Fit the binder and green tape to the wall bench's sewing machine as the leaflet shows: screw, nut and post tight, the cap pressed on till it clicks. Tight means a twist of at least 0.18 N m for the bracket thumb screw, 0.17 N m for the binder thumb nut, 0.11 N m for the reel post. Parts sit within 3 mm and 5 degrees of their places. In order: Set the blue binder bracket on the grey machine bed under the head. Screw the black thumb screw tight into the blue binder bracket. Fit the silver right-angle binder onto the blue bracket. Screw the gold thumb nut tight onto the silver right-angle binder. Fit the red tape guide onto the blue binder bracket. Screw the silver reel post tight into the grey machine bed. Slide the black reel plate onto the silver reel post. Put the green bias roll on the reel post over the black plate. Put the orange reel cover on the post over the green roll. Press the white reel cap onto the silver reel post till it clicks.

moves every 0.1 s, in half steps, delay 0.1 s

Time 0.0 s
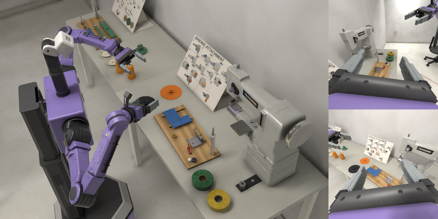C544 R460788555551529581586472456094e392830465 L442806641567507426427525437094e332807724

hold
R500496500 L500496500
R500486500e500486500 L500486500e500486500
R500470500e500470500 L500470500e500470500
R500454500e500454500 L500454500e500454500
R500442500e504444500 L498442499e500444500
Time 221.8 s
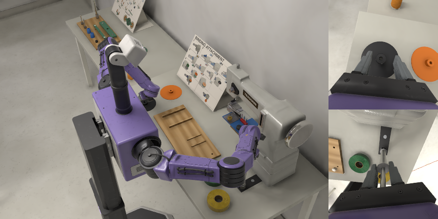C544 R567864519499600500566500425031e538776448 L441892675472576559590499544058e406783653

R503500503498652499500
R503500503498654499500e501520494
R503500503498654499500
R504500502498654499500
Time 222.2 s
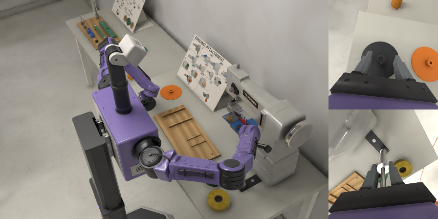C544 R567864519499600500484500401031e538778447 L441892676472576559590499544058e406783653

R504500502498654499500
R504500502500654500500
R502500501500654500500
R502500501500654500500
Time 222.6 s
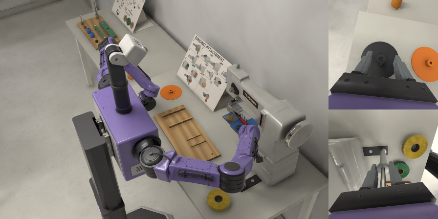C544 R567864519500600500413500450031e538781446 L441892676472576559590499544058e406783653

R502500501500654500500
R502500501500626500500
R502500501500580500500
hold
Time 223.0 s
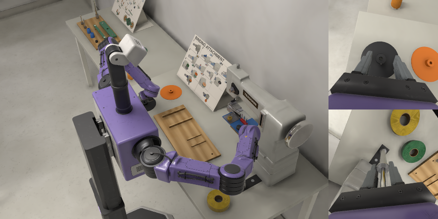C544 R567864519500600500404500528031e538784445 L441892676472576559590500544058e406783653

hold
hold
hold
R500500500500450500511
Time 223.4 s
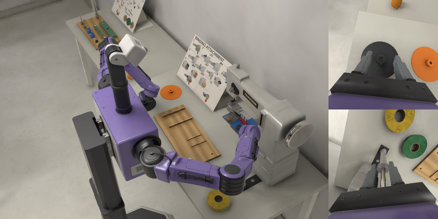C544 R567864519500600500407500537031e538784445 L441892676472576559590499544058e406783653

R500500500500402500500
R500500500500362500500
R500500500500350500500
R498500499500348500500
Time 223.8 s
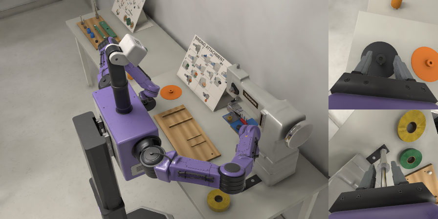C544 R567864520500600500401500485042e538783446 L441892676472576559590500544058e406783653

R500498500500348500500
R500500500500348500500
R500500500500348500500
R500500500500346500500
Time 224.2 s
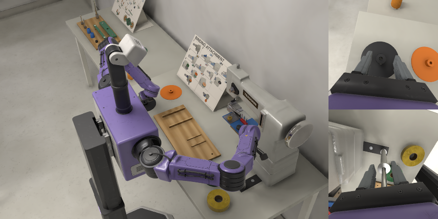C544 R567864519500600500449500414042e538780447 L441892676472576559590500544058e406783653

R500498500500346500500
R500500500500346500500
R500500500500348500500
R500500500500348500500
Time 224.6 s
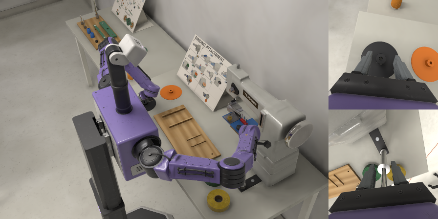C544 R567864520500600500534500406042e538777448 L441892676472576559590500544058e406783653

R500500500500348500500e499494502
R500498500500346500500
R498500499499346502500
R500500500499346502500
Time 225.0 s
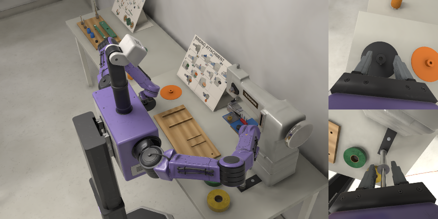C544 R567864520500600500594500466042e538776448 L441892676472576559590500544058e406783653

R500500500500348500500
R501500498502348501500
R500498500502348501500
R500500500500348500500
